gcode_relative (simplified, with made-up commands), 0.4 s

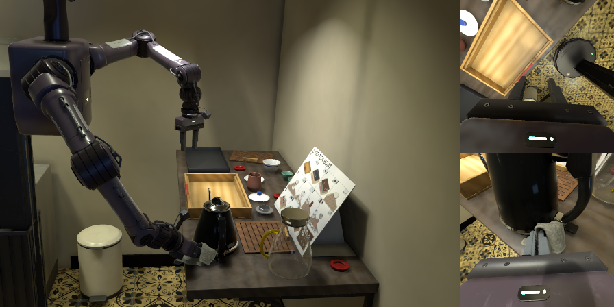R 496 -158 879, 64 51 -57, 65 -76 5, 4. L 474 224 1116, 0 0 -100, -80 -60 0, 46. Base. Camera 387 -1444 1640, 14 94 -31, 99 -13 6

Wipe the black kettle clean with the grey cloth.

T1 G91 G1 X11.2 Y5.1 Z36.6 A-1.4 B-0.7 C3.4 S5.6
T2 G91 G1 X-0.4 Y0.1 Z0.1
